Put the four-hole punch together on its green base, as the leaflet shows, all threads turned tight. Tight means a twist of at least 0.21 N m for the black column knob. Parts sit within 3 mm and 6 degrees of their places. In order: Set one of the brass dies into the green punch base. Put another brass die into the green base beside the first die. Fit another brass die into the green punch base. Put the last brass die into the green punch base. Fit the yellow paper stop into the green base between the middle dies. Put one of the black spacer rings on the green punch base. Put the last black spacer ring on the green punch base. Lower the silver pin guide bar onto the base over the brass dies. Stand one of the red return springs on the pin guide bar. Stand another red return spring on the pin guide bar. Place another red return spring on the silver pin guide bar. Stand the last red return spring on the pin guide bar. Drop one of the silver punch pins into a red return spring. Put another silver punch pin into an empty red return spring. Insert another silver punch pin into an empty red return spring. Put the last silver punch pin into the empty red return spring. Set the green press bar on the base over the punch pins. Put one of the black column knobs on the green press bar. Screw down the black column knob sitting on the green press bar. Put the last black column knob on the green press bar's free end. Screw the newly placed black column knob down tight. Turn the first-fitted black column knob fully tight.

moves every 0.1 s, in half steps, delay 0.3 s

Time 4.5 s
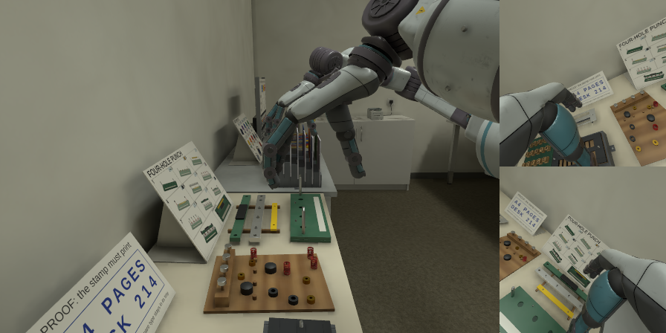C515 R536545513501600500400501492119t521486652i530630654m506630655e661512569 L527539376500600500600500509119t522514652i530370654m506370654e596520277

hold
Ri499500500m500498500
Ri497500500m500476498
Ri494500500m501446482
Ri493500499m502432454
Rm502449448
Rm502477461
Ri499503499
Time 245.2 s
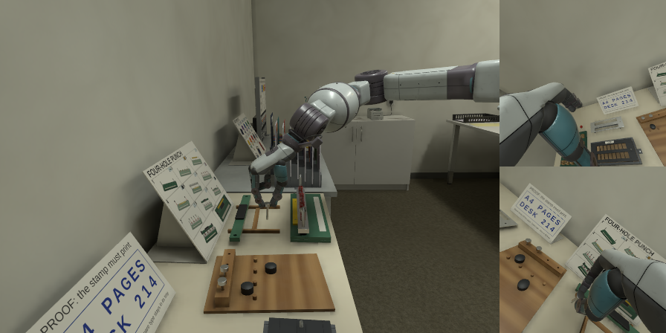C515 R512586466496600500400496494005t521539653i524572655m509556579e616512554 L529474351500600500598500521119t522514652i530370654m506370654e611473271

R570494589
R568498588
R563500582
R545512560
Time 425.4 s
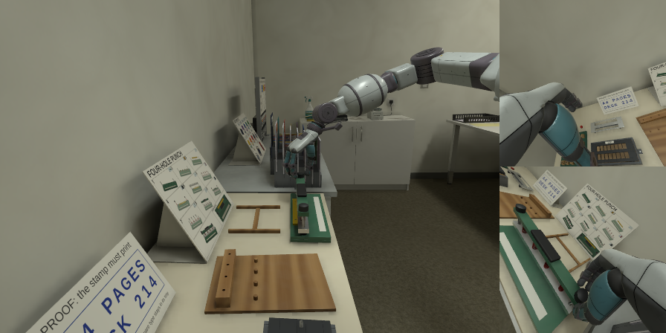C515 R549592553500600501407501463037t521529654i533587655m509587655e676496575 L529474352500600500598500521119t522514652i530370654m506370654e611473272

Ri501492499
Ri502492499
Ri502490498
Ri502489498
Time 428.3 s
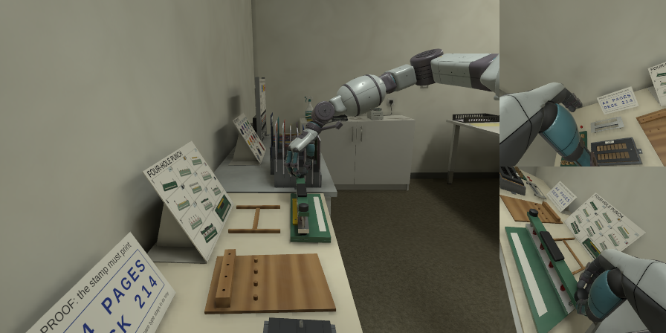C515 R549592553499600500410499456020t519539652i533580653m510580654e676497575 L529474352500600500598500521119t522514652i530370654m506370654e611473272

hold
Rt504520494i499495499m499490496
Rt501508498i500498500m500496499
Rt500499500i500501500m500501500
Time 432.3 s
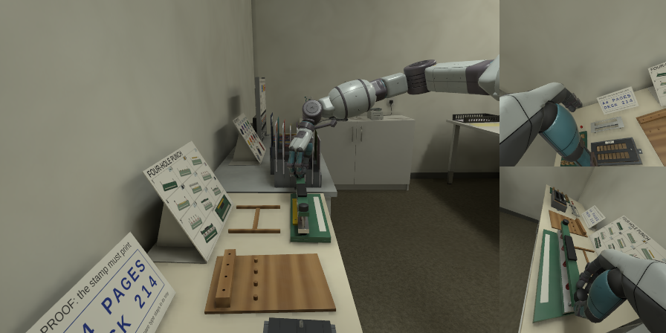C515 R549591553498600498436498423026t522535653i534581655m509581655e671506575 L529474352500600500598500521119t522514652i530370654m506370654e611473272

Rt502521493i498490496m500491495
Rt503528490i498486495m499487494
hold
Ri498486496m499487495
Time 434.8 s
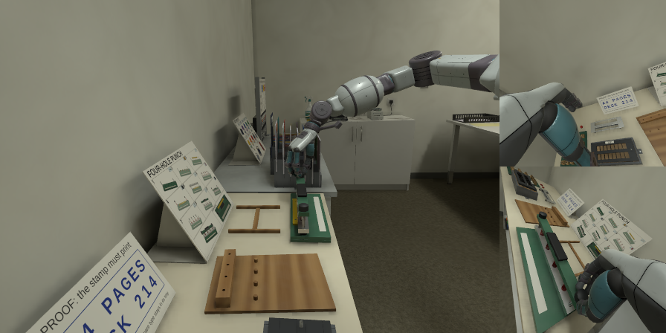C515 R549592553498600499414498449019t517538652i535576654m509579654e676497575 L529474352500600500598500521119t522514652i530370654m506370654e611473272

R499500501500510500500
R499500501500512500500
R499500501501512501500t511527491
R499500501501510501500
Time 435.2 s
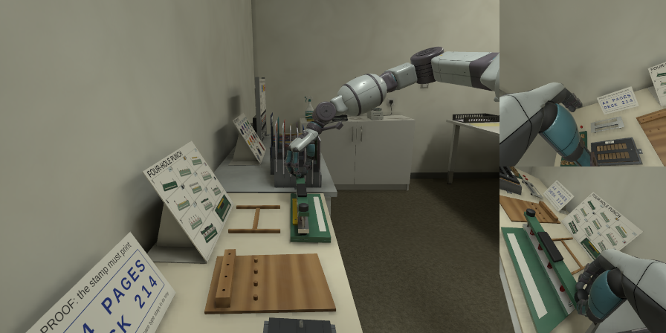C515 R549592553498600499409498459019t517538652i535576654m509579654e677495575 L529474351500600500598500521119t522514652i530370654m506370654e611473272

R499500501500510500500
R499500501500512500500t512527491
R500500503500512500500
R499500501500510500500
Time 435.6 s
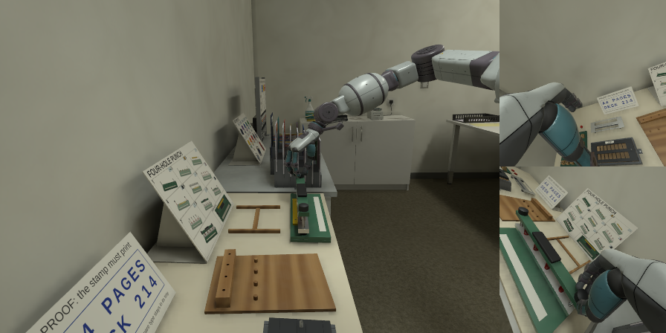C515 R549592553497600500406498466019t517538652i535576654m509579654e677493574 L529474351500600500598500521119t522514652i530370654m506370654e611473272

R499500501500510500500
R499500501500512500500
R500500503500512500500
R500500503500510500500
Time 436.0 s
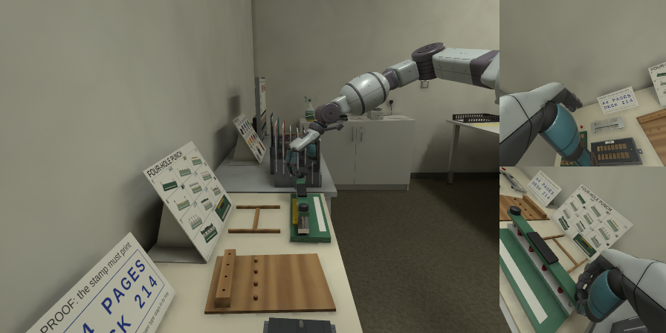C515 R549592553498600500404498473019t519538653i535576654m509579654e677491574 L529474351500600500598500521119t522514652i530370654m506370654e611473272

R500500503500510500500t511527491
R499500501500512500500
R499500501500512500500
R500500503500512500500
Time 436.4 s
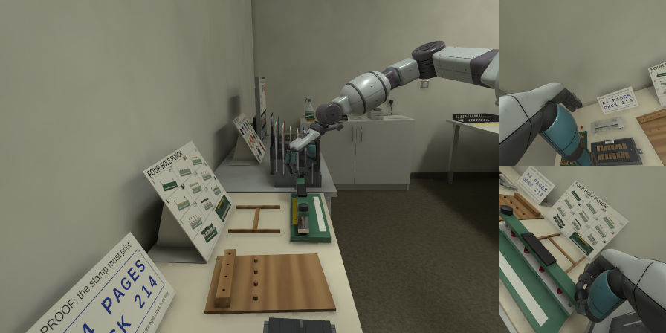C515 R549592552497600500402497479019t520538653i535576654m509579654e677490574 L529474351500600500598500521119t522514652i530370654m506370654e611473272

R500500503500512500500
R499500501501512501500
R499500501500510500500
R500500503500510500500
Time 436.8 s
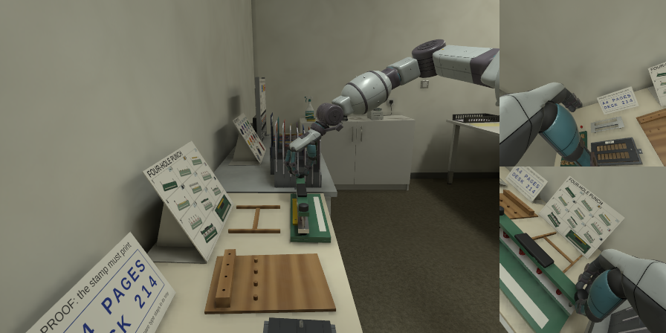C515 R549592552497600500401497486019t520538653i535576654m509579654e677489574 L529474351500600500598500521119t522514652i530370654m506370654e611473272

R500500503500512500500
R500500503500512500500
R500500503500512500500t511527490i497487495
R500500503500512500500
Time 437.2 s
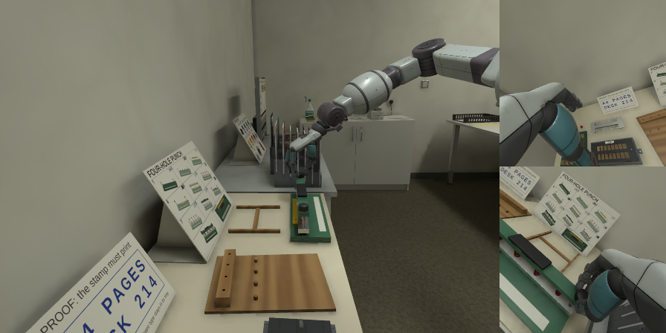C515 R549592552497600500400497493019t521538653i535576654m509579654e677488574 L529474351500600500598500521119t522514652i530370654m506370654e611473272

R500500503501512499500
R500500503501512499500
R500500500500498500500
hold
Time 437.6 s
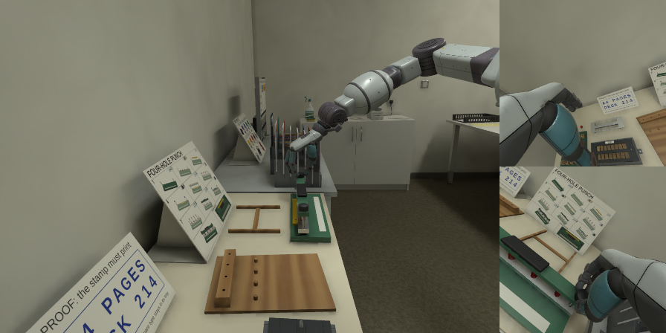C515 R549592552497600500400497499019t521538653i535576654m509579654e677488574 L529474351500600500598500521119t522514652i530370654m506370654e611473272

hold
hold
hold
R500500500500514500500
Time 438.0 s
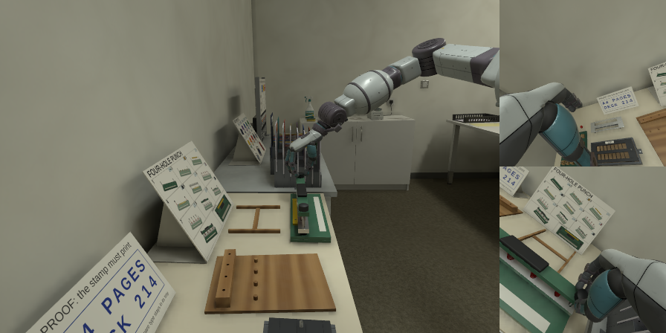C515 R549592552497600500400497500019t522538653i535576654m509579654e677488574 L529474352500600500598500521119t522514652i530370654m506370654e611473272

R500500500500526500500
R501500501500530500500
R500500503500530500500
R500500503500530500500t508525492m499484494
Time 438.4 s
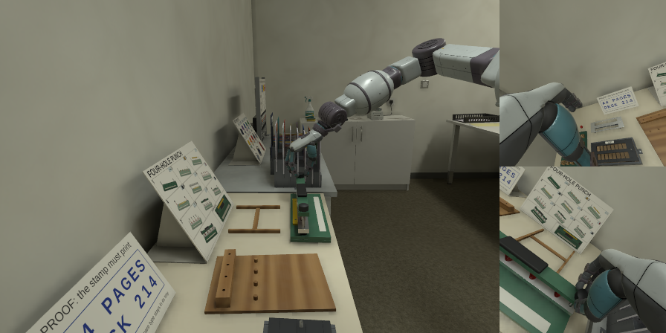C515 R549592552497600500400497506019t524539653i535576654m509579654e677488574 L529474352500600500598500521119t522514652i530370654m506370654e611473272

R499500504500530500500
R500500506500524500500t500522492m499483493
R503498508500516500500t495519493i498491497
R504498510500512500500
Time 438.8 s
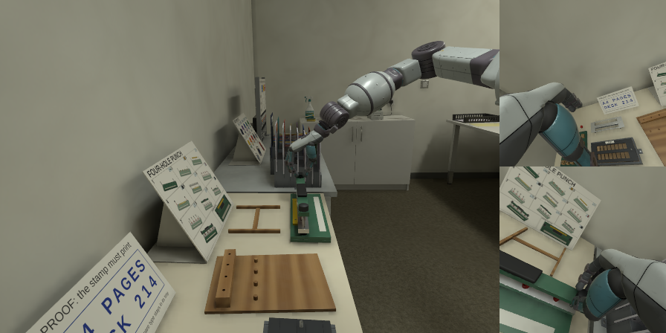C515 R549592551497600500403497526014t531543652i534574653m508580655e677490574 L529474351500600500598500521119t522514652i530370654m506370654e611473271

R504498510501512499500t492517494i498493498m500483493
R504498510501512499500
R506500511501512499500t491517494
R507500510501518499500
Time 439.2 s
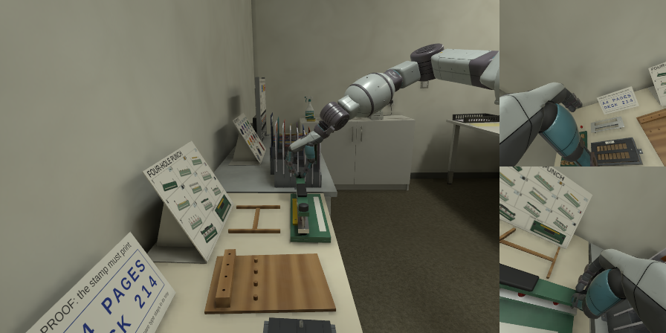C515 R548592551497600500407497536010t532545651i533571653m508580654e676492574 L528474351500600500598500521119t522514652i530370654m506370654e611473271

R507500510501526499500t491518493i499495497
R507500513501530499500
R507500513501528499500t491518493i499495498m499481492
R509500514501520499500
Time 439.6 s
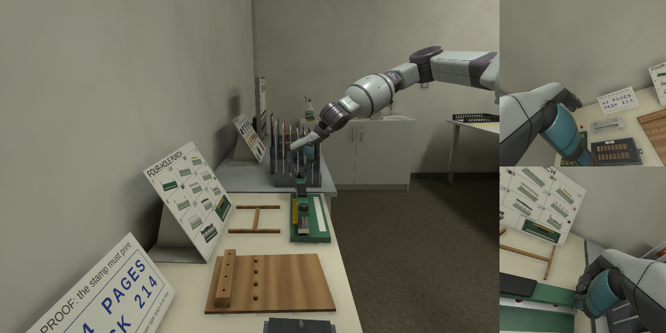C515 R548592551497600501411497546011t530544652i533571653m509581655e675494574 L528475351500600500598500521119t522514652i530370654m506370654e611473271

Rt497521492i499495498m499484494
hold
hold
R509500514
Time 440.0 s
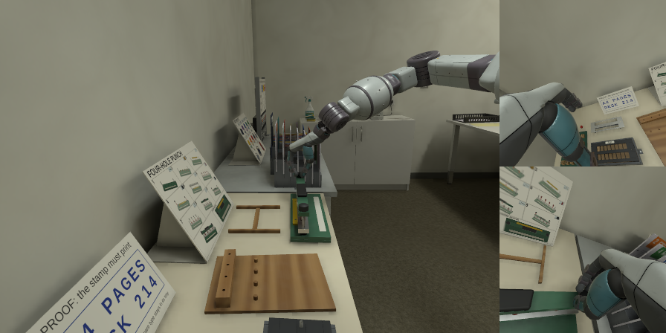C515 R548592551497600501419497559012t527543652i533570652m510582655e673498575 L528475351501600500598500521119t522514652i530370654m506370654e611473271

Rt497516495i499496499m499487496
R509498514t499505499i500499500m499496499
Rt500499500i500501500m499500500
R509500514m500500499
Rt499499499i499500499m500500499
Ri499499499m501501499
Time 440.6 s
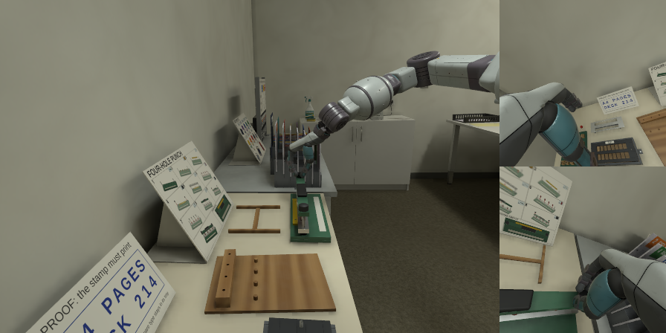C515 R548591551497600501419497559013t528543652i533571653m510583656e673499575 L528475351500600500598500521119t522514652i530370654m506370654e611473272

Rt497498500i499501499m500503500
Rt495492501i499507500m500507500
Rt492487501i500512501m499506500
Rt491486500i499513501m499503499
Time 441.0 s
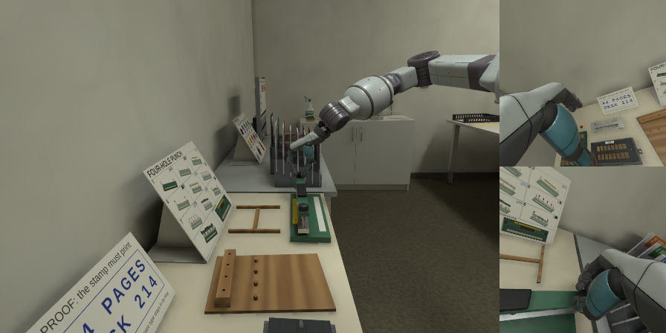C515 R549591551497600501420497559018t530541652i534574653m510584655e674498575 L529474351500600500598500521119t522514652i530370654m506370654e611473272

Rt494492500i499512501m499499499
Rt498498500i499503501m500498500
Rt501502501i500499501
hold
